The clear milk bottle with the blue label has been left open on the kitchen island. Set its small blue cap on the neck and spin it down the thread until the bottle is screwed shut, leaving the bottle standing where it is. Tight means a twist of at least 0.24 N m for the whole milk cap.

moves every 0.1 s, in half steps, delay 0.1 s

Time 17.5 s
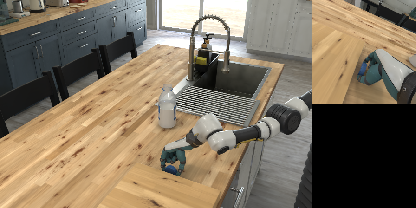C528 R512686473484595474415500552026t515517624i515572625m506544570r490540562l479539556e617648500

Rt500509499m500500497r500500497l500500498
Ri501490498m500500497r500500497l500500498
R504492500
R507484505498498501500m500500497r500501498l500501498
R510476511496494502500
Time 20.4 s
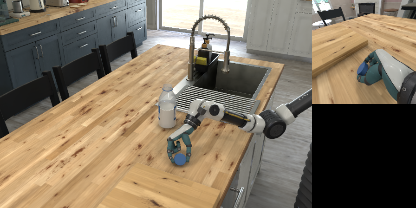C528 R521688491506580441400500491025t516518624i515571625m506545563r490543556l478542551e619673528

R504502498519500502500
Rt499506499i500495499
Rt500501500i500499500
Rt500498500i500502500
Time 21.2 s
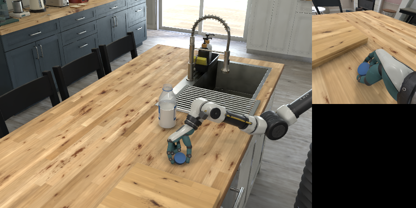C528 R521689491505586450400501491031t516514624i515576625m506545564r490543556l478542551e619672526

Rt499491500i500512500m500500506r500498506l500499503
Rt499499500i499508499m500500506r500499504l501498503
Rt499502500i499502500r500500504l501498503
R504496498t499503500i499497500m500500504r500501503l501499503
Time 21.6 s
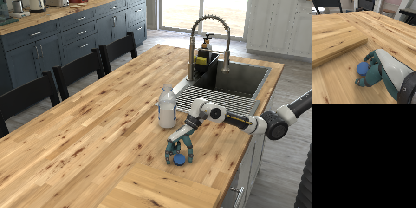C528 R521689491504587450400500491048t515504624i515591625m506544572r490540562l478539556e619672526

Rt499504500i500496500m500500502r500500502
Rr500500502
Rt500503500l500500501
Ri500499500r500499501
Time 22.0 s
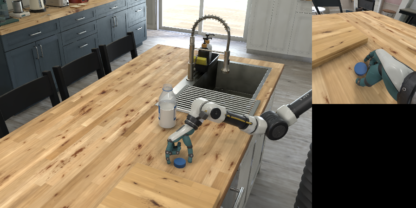C528 R521689491505587450400500491044t515507624i515587625m506544574r490541565l479539558e619672526

Rt499500500i500502500l500500501
R502488499t499495500i500506500
R502476499t499493500
R503470496505498502500t500494500
R504474495511492504500
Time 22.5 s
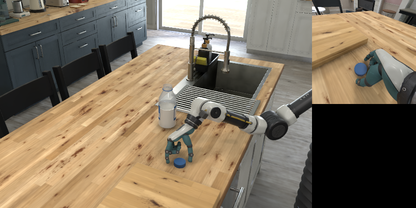C528 R521687491504587451400500491050t514503624i515592625m506544574r490540566l479539559e619671525

R505476493521486505500
R503474492526482507500
R504474489531480509500
R505476488533478508500
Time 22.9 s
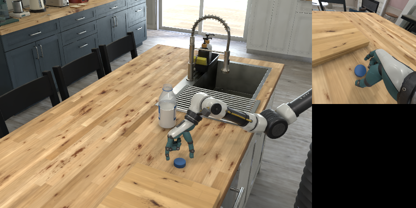C528 R521683490505593464402498481052t515501624i515593625m506544574r490540566l479539559e617666521

R507476487534478510500
R507478487534478510500
R505480488529480508500
R504482491523484506500
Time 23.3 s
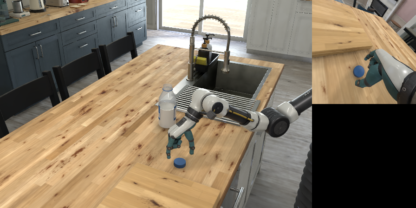C528 R522679489503599487406499466052t515501624i515593625m506544574r490540566l479539559e615661515

R504484495518488504500
R504488495513490504500
R503490496508494503500
R504494498505498502500
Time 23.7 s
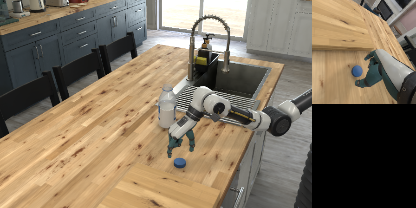C528 R522677489501600499409500458052t515501624i515593625m506544574r490540566l479539559e615658512

hold
hold
hold
Ri501501500m500500501
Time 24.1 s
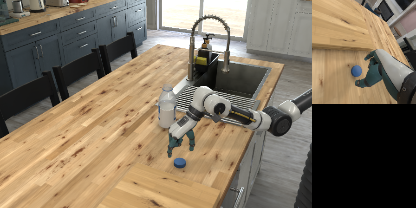C528 R522677489500600500409501458052t515501624i515593625m506544574r490540566l479539559e615658512

Rt500496500i503505500m499502515
Rt500491500i506506501m498514537
Rt500489499i506511499m499545547
Rt500491498i506508499m501558534
Ri504506499m502548515
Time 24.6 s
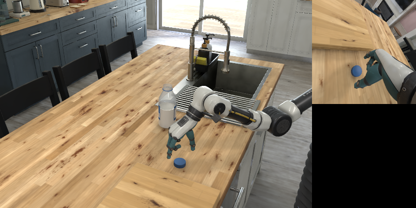C528 R522677489500600500409501458079t515491624i521602625m504569619r490540566l479539559e615658512

Rm502523501
Rm500509500
hold
Rm500502500
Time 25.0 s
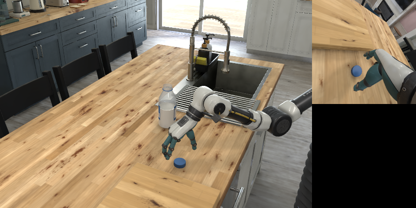C528 R522677489500600500409501458096t515488623i524606624m506606625r490540566l479539559e615658512

hold
hold
hold
hold
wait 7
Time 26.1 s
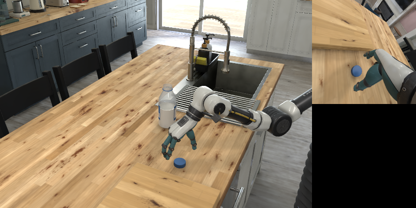C528 R522677489500600500409501458096t515488623i524606624m506606625r490540566l479539559e615658512

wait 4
R504502498t500506502i500495501m500497500
R504510498t500518502i500486501m500488500
R502522499i500486501m500488500
R502530499i500489500m500488500
R502536499t500509500i500489500m500488500
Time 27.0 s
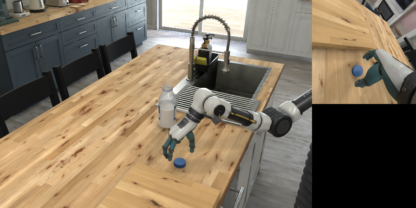C528 R522681489501600500409501458072t515505625i524591626m506594625r490540566l479539559e616660512

R504534498t500504500i500496500m500488500
R504528498t500505500i500496500m500495500
R502518499i500496500m500495500
R502510499m500496500
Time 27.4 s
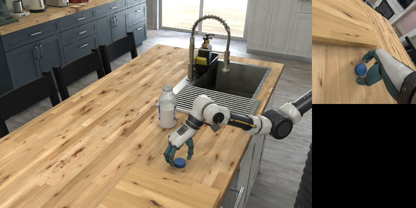C528 R522688489500600500409500458058t515511625i524584626m506584625r490540566l479539559e617663513

Rt500503500i500496500
R504500498i500497500
Rt500504500m500498500
Rt501514498i499492499m500492498r500501498l500501498
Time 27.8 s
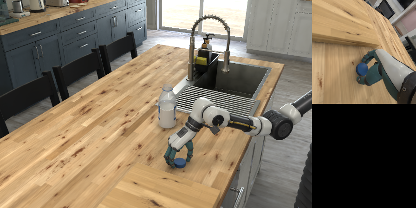C528 R522689489501600500409501458052t515513625i524580626m506580625r490540566l479539559e618663513

Rt500509500i500490500m500489500r500501500l500501500
Rt500504500i500497500m500497500
Rt501515497i499494499m500493498r500500499l501500499
Rt503530491i499489497m500489495r500500497l501500497
